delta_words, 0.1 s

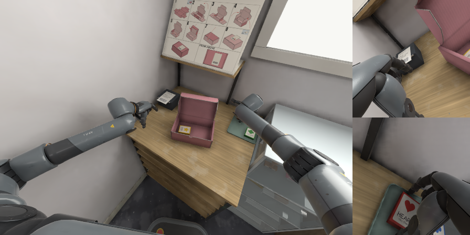R 433 602 574, 2 100 3, 69 -3 72, 55, tips 17 -2 123, 28 94 125, 6 44 75, -13 40 67. L -144 513 482, 7 98 16, -39 18 -90, 71, tips 17 13 122, 29 -105 124, 6 -44 74, -13 -40 67. Base. Camera 1376, 0 73 68, 100 0 0

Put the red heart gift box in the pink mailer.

R right 0 close 10t500509500i499492500m500500500r500500500 L right 0 close 1t500500500i499500500m500500500r500500500 B500500500
